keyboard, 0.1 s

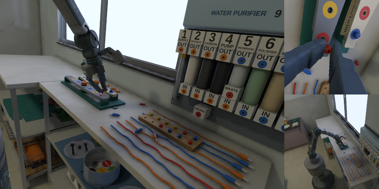R -158 269 780, 29 92 26, 65 -39 66, 13. Base. Camera 1197, 5 33 94, 99 -15 0

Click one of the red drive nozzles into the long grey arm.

> a1 f1 x5
